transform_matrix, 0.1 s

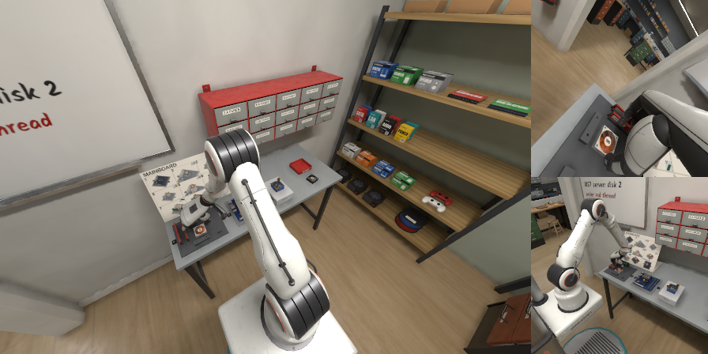R 604 161 59, 22 2 -98, 2 100 2, 42, tips 21 23 177, 21 110 178, 9 62 105, -14 57 94, -30 55 85. Base. Camera 12 114 880, 61 -38 -70, -52 -85 0
matrix: -0.976 0.020 0.219 0.604 0.024 1.000 0.015 0.161 -0.218 0.020 -0.976 0.059; gripper: 0.042; thumb: 0.021 0.023 0.177; index: 0.021 0.110 0.178; middle: 0.009 0.062 0.105; ring: -0.014 0.057 0.094; little: -0.030 0.055 0.085
base: 0.000 0.000 0.000

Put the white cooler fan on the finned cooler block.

matrix: -0.974 0.020 0.224 0.608 0.025 1.000 0.017 0.160 -0.224 0.022 -0.974 0.040; gripper: 0.043; thumb: 0.022 0.022 0.177; ring: -0.015 0.057 0.093; little: -0.030 0.056 0.084
